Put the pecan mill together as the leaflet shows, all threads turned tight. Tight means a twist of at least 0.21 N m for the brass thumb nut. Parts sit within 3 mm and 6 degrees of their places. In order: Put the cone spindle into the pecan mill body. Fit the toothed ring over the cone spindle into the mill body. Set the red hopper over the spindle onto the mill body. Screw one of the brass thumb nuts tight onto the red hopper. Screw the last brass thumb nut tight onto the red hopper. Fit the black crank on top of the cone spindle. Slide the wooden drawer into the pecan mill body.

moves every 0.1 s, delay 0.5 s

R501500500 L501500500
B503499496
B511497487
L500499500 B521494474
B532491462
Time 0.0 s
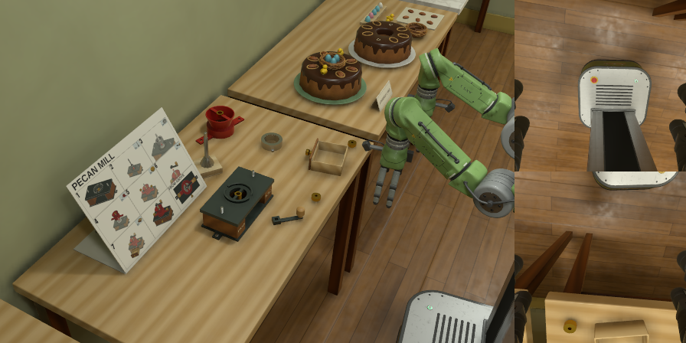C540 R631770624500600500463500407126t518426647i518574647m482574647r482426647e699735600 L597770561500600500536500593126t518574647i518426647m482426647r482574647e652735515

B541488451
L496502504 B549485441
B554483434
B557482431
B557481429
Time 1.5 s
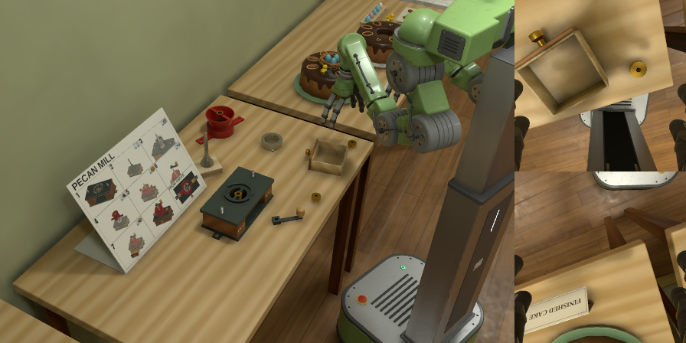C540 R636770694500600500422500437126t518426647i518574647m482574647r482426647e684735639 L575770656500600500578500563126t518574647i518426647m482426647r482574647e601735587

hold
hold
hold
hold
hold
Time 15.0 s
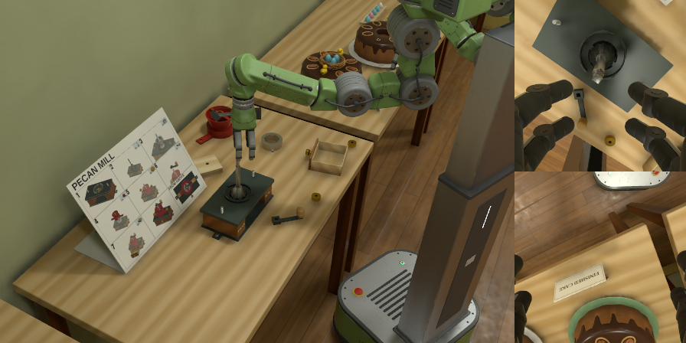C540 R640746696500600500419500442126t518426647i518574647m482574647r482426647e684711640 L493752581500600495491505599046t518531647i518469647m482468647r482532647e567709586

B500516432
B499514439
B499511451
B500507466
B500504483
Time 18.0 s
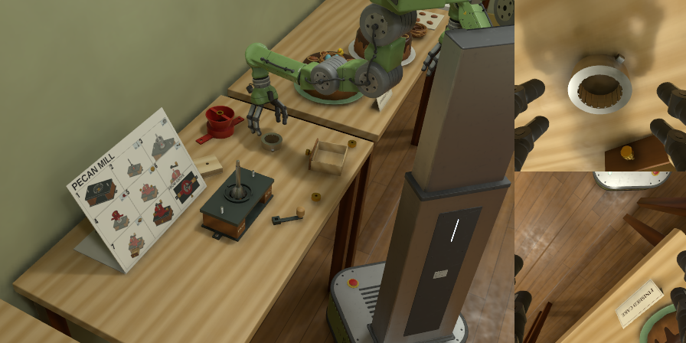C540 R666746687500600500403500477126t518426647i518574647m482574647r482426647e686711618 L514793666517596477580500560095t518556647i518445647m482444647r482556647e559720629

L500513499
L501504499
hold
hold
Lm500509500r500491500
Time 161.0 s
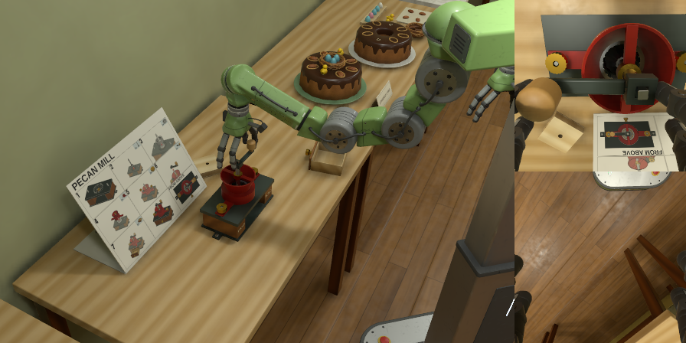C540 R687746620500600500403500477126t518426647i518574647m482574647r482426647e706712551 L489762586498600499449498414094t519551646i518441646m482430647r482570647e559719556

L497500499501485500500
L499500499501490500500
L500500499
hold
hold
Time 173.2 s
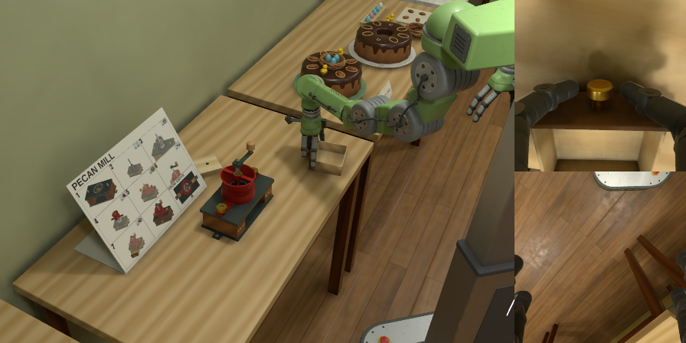C540 R687746620500600500403500477126t518426647i518574647m482574647r482426647e706712551 L552802642510599497529500596024t518518647i518478648m482427647r482574647e583722579

Lt500492497i500512496m500508502
Lt500491497i500513496m500509502r500495501
Lt500490496i500513495m500511502r500491501
Lt501488496m500511502r500488502
hold
Lt500498500i500504499
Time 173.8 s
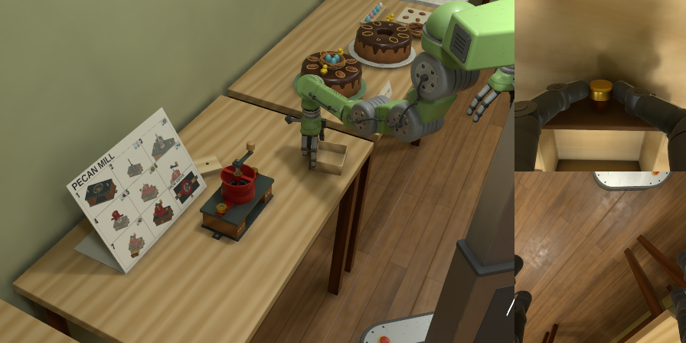C540 R687746620500600500403500477126t518426647i518574647m482574647r482426647e706712551 L552802642510599497529500596016t518516647i518484648m482434648r482567647e583722578

L501493498t499498500i500507497r500490502
L501483498t499497499i500509496m500512502
L501470494500497500500t499494499i500511496
L501459487500493500500t499493498i500513495m500511502
L501456479500486500500t500491497r500489502
L501460473500478499500
L501468470499472499500
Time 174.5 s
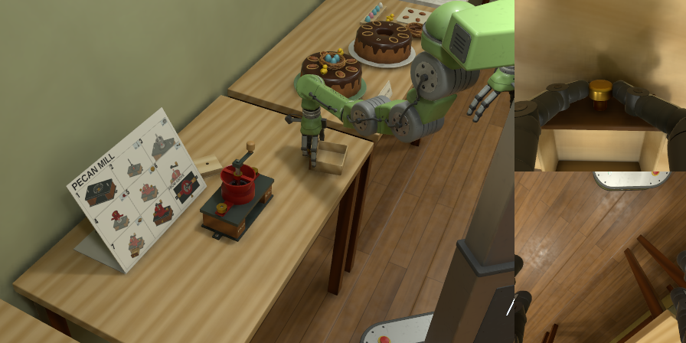C540 R687746620500600500403500477126t518426647i518574647m482574647r482426647e706712551 L552801642510599497529500596017t518517647i518484648m482434648r482566647e584722578

L501475470499471499500
L501480471499471499500
L501482470499471499500
L500484469499471500500
L499486467500471500500
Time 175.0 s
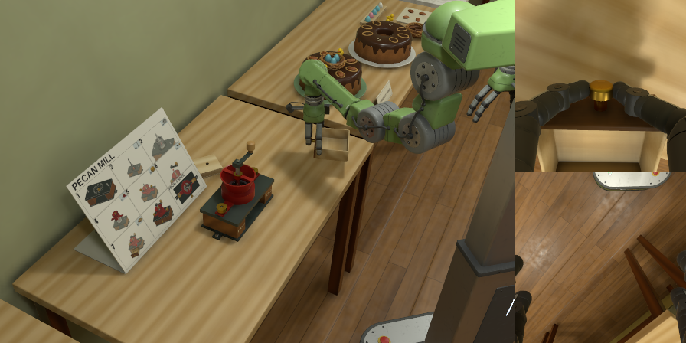C540 R687746620500600500403500477126t518426647i518574647m482574647r482426647e706712551 L552781633510600501505499600016t518516647i518484647m482434648r482566647e588722566

L498488466500471499500
L497490466499471499500
L495492466499471499500
L493495466499471500500
L492498466500471500500
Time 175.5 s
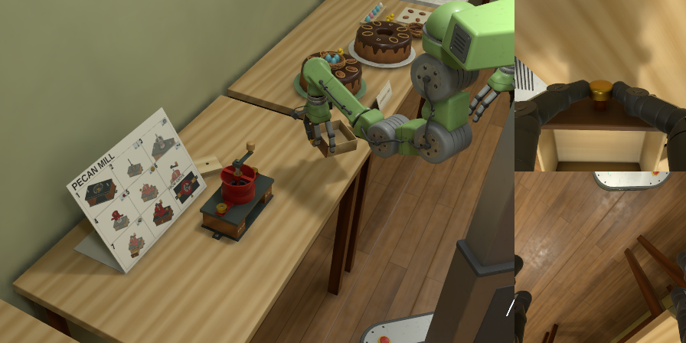C540 R687746620500600500403500477126t518426647i518574647m482574647r482426647e706712551 L552772618508600505455499589016t518516647i518484647m482434648r482566647e594724553

L491500466500471499500
L489502467500471499500
L488505468499472500500
L488507468499472500500
L489508469499472500500
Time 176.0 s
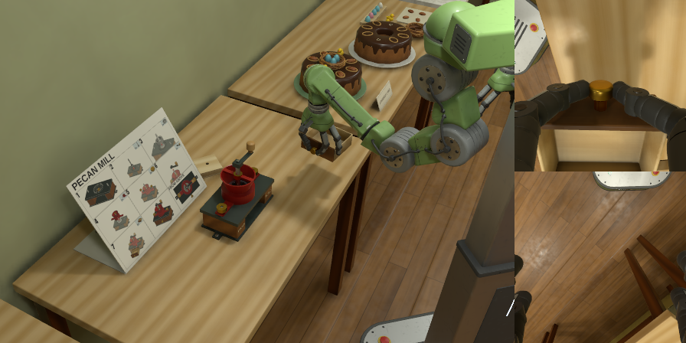C540 R687746620500600500403500477126t518426647i518574647m482574647r482426647e706712551 L549768600505599509416499554016t518516647i518484647m482434648r482566647e600727542

L491510469500472500500
L492511469500472500500
L494513469500472500500
L496514470500472500500
L498516471499471500500
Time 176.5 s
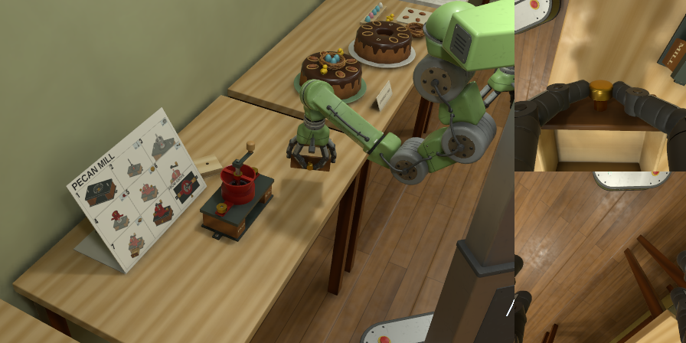C540 R687746620500600500403500477126t518426647i518574647m482574647r482426647e706712551 L542770584501599511400500505016t518516647i518484647m482434648r482566647e605730537

L500518471499471500500
L502521472500472500500
L503524472500472500500
L499527475500474501500
L493532479499479501500
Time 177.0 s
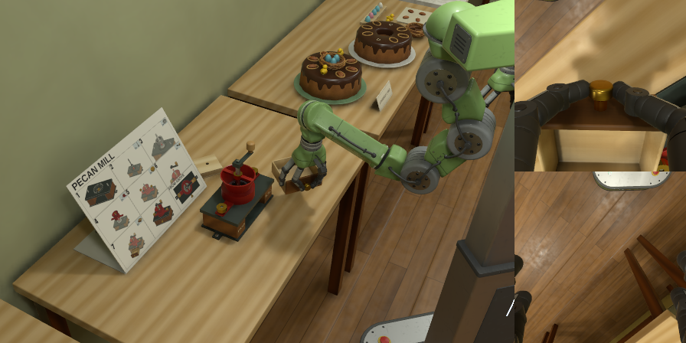C540 R687746620500600500403500477126t518426647i518574647m482574647r482426647e706712551 L538777568496599510411501455016t518516647i518484647m482434648r482566647e611735534

L490531488499486500500
L488523497500493500500
L490513502
hold
L500500500500500501500
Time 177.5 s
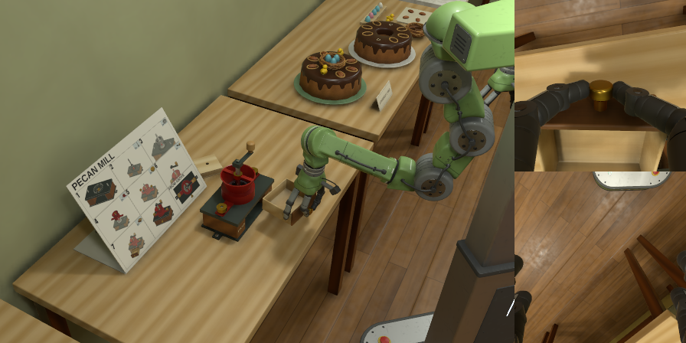C540 R687746620500600500403500477126t518426647i518574647m482574647r482426647e706712551 L538790554491599507444501417016t518516647i518484647m482434648r482566647e617739533

hold
hold
L492501504499500499500
L485503508499500498500
L488502507
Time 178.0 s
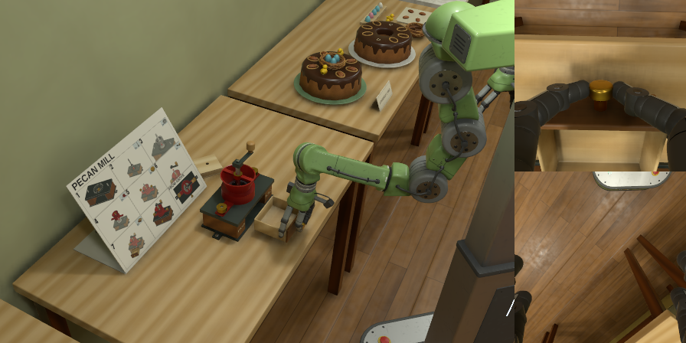C540 R686746620500600500403500477126t518426647i518574647m482574647r482426647e706712551 L533799553491599505452500412016t518516647i518484647m482434648r482566647e614740533

hold
L500499500
hold
hold
L500498499499500500500
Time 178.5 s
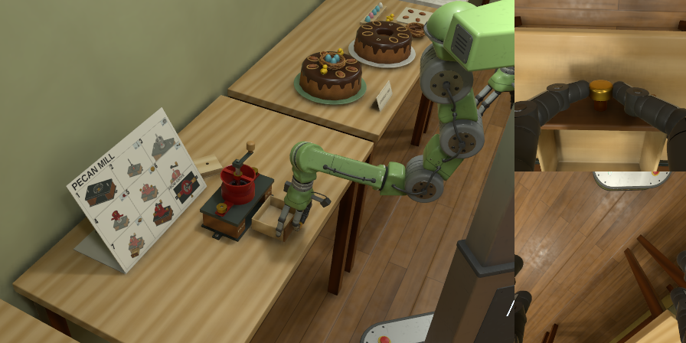C540 R687746620500600500403500477126t518426647i518574647m482574647r482426647e706712551 L530800555493600504452500412016t518516647i518484647m482434648r482566647e609741535

L498498500
L497499502
L497500502
L496500502
L496499502
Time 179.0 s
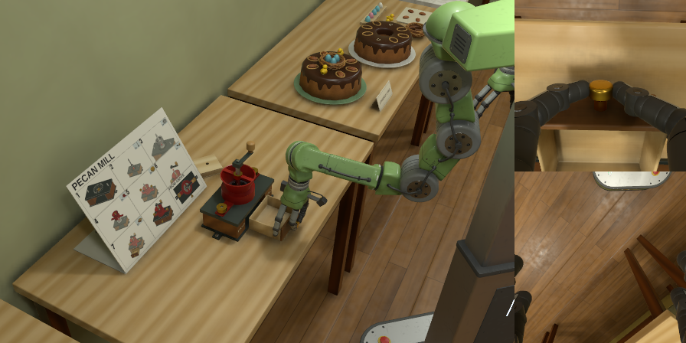C540 R687746620500600500403500477126t518426647i518574647m482574647r482426647e706712551 L529800555493600504452500412016t518516647i518484647m482434648r482566647e609741535

L496499502
L495499502
L495499502
L495499502
L496499502
